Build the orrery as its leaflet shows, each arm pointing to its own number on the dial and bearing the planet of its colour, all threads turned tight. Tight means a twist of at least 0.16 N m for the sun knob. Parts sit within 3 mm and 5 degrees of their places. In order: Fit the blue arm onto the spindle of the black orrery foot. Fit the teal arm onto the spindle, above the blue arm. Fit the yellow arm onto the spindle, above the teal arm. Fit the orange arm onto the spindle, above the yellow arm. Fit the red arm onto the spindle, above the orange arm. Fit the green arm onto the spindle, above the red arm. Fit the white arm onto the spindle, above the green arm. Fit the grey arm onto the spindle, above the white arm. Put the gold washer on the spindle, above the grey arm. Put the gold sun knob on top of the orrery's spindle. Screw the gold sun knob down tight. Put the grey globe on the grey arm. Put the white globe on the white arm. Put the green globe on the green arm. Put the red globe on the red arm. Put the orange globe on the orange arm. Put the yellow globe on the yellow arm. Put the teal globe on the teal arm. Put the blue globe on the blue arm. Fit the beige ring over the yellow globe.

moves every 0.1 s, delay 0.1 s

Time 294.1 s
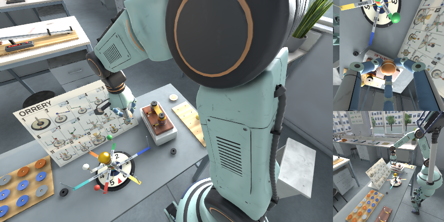C551 R455615335501600501461499592029t500477647i519511646m480512646e514511286

R448506472
R448508472500501501500
R449510473500502501500
R452511474500503501500
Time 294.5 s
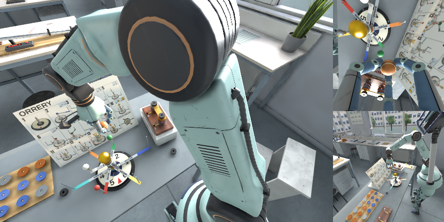C551 R432617323501600501462500592029t500477647i519511646m480512646e502516286

R458513477500503501500
R470513483
R480512489500501502500
R490507496
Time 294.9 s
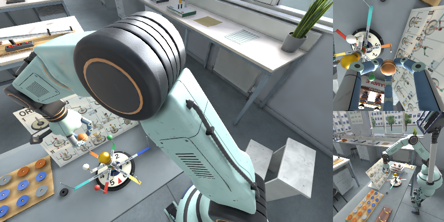C551 R415622313501600501465500594029t500477647i519511646m480512646e489523286

hold
hold
hold
R500504499
